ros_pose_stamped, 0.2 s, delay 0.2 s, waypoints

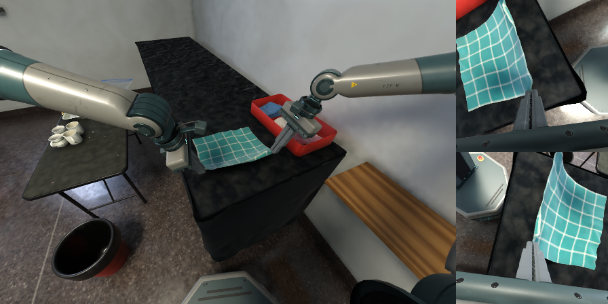R 550 -227 89, 3 34 -94, 91 38 16, 2. L 482 48 89, 18 -28 -94, -98 -9 -16, 2. Base. Head -6 46. Camera 135 -9 523, 69 -7 -72, -10 -100 0
right_pose: {position: {x: 0.5495, y: -0.2270, z: 0.0894}, orientation: {x: -0.537, y: -0.826, z: -0.152, w: 0.081}}
right_gripper: {position: 0.0020}
left_pose: {position: {x: 0.4819, y: 0.0482, z: 0.0895}, orientation: {x: 0.718, y: -0.675, z: 0.164, w: 0.042}}
left_gripper: {position: 0.0017}
base: {forward: 0.0000, left: 0.0000, turn_left: 0.000}
head: {pan: -0.099, tilt: 0.799}

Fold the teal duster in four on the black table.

right_pose: {position: {x: 0.5206, y: -0.2342, z: 0.0693}, orientation: {x: -0.495, y: -0.857, z: -0.126, w: 0.073}}
right_gripper: {position: 0.0000}
left_pose: {position: {x: 0.4528, y: 0.0410, z: 0.0698}, orientation: {x: 0.687, y: -0.712, z: 0.142, w: 0.038}}
left_gripper: {position: 0.0000}
base: {forward: 0.0000, left: 0.0000, turn_left: 0.001}
